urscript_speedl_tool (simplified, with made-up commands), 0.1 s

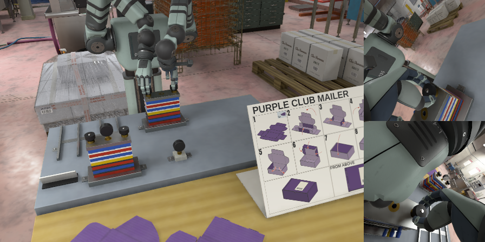R -156 480 1106, -1 100 0, -15 0 -99, 25, tips 13 20 104, 20 58 105, 5 58 105, -9 35 47. L -53 479 1134, 1 100 0, -3 0 -100, 25, tips 12 -21 104, 20 -58 105, 5 -59 105, -8 -36 47. Base. Camera 648, -2 49 87, 100 4 0

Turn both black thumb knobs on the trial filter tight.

right: speedl(in_tool([0.000, 0.000, 0.000, 0.00, 0.00, 0.00]), a=5)
right: rq_move(223)
right: set_thumb([-0.002, -0.063, 0.024])
right: set_index([0.003, 0.046, 0.012])
right: set_middle([0.009, 0.027, 0.017])
right: set_ring([0.000, 0.000, 0.000])
left: speedl(in_tool([0.006, -0.001, 0.001, -0.06, 0.01, -0.12]), a=5)
left: rq_move(223)
left: set_thumb([-0.003, 0.075, 0.017])
left: set_index([0.006, -0.037, 0.008])
left: set_middle([0.001, -0.040, 0.017])
left: set_ring([0.000, 0.000, 0.000])
set_base([0.000, 0.000, 0.00])
